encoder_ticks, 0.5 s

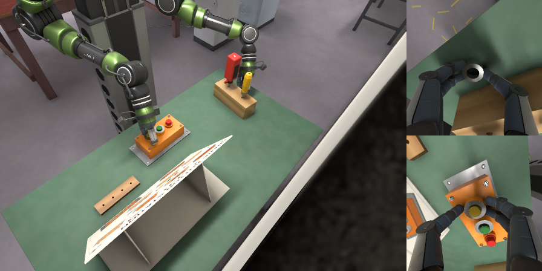R joints -15 -31 115 -26 -53 -137, 319 -198 922, 0 0 -100, -95 31 0, 38, tips 0 -28 144, 12 27 146, -12 27 146. L joints 28 -16 96 40 -68 102, 371 305 871, 0 0 -100, 79 -62 0, 28, tips 0 22 144, 12 -23 146, -12 -23 146. Torso joints 816. Base. Camera 777 -469 1604, -38 48 -79, 73 68 6
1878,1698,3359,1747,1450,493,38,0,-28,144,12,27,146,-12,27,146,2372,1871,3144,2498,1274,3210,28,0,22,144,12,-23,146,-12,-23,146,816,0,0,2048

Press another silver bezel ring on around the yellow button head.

1882,1695,3381,1762,1434,476,45,0,-31,145,12,31,147,-12,31,147,2372,1871,3144,2498,1275,3210,13,0,-9,130,12,6,132,-12,7,133,816,0,0,2048
